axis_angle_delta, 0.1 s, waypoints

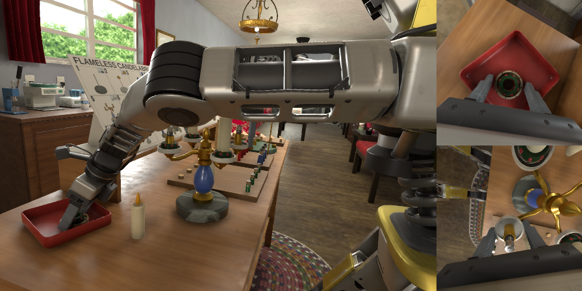R 371 -87 187, 0 0 -100, 87 49 0, 57. L 662 186 23, 47 17 -87, 33 -94 0, 67. Base. Camera 186 566 340, 34 -91 -24, -93 -36 7

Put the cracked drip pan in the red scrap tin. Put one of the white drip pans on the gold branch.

right position: 0.0 0.0 0.1; rotation: 0.02 -0.08 1.00 0.4; gripper: 4.7
left position: 0.0 0.0 0.9; rotation: 0.04 0.13 0.99 0.5
base: 0.0 0.0 0.0
